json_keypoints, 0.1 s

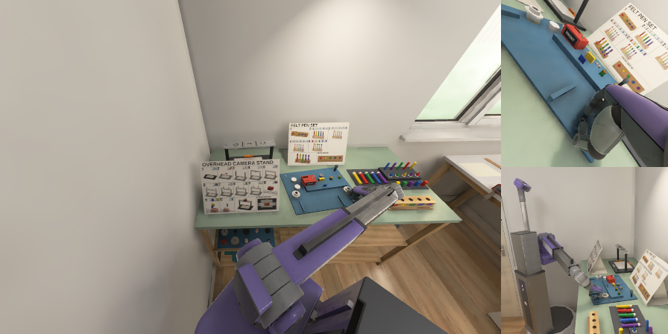R -58 -737 835, 0 0 -100, 93 -37 0, 2, tips 17 33 104, 18 63 104, 7 36 87, -9 32 79, -18 33 70. Base. Head -49 44. Camera 8 106 1668, 48 -54 -69, -75 -66 0
{"arm": {"points": [-58.4, -736.9, 954.6, -68.6, -732.5, 834.6, -48.1, -740.7, 834.6], "thumb": [17.5, 32.6, 104.0], "index": [18.2, 63.3, 104.5], "middle": [6.5, 36.1, 86.8], "ring": [-8.6, 31.7, 78.6], "little": [-17.9, 32.5, 70.3]}, "base": [0.0, 0.0, 0.000], "head": [-0.847, 0.759]}

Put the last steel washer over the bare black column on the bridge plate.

{"arm": {"points": [-59.2, -736.6, 951.6, -69.5, -732.3, 831.6, -48.9, -740.5, 831.6], "thumb": [16.9, 32.7, 104.0], "index": [18.0, 63.0, 104.3], "middle": [6.4, 36.5, 86.3], "ring": [-8.6, 31.6, 78.2], "little": [-17.9, 32.8, 69.8]}}
